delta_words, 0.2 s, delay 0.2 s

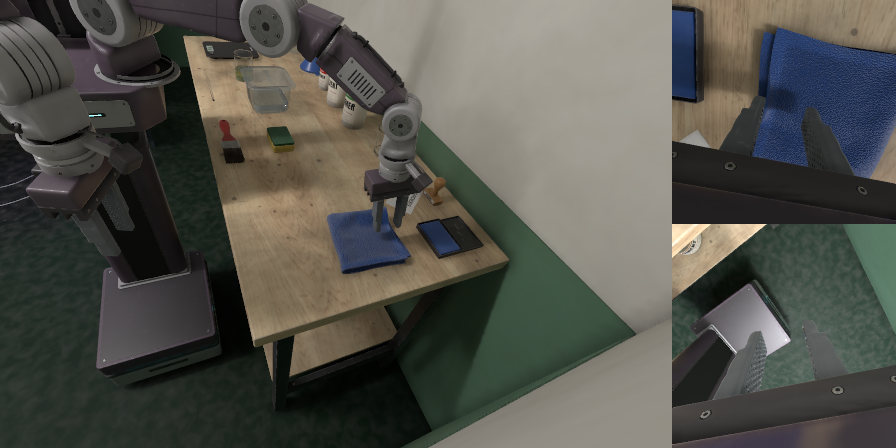R -285 421 316, 0 100 0, 2 0 -100, 40. L 199 511 493, 16 99 -4, -95 15 -27, 40. Camera 574, 11 73 67, 99 -15 0

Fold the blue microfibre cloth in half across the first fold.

R right 0 L left 11 up 6 away 46 tipaway 1 tipleft 3
